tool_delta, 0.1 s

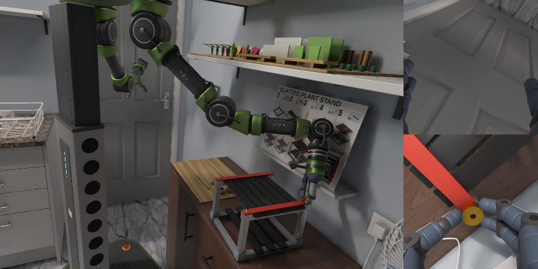R 408 460 771, 2 100 8, 25 -8 96, 19, tips 0 -18 144, 12 18 146, -12 18 146. L -468 359 1946, 1 88 48, -74 33 -59, 126, tips 0 75 145, 12 -74 147, -12 -74 147. Base. Camera 1471, 3 32 95, 100 -8 0

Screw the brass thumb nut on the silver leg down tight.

R500500500500501487505t500497500i500504500m500503500 L500500500 B500500500
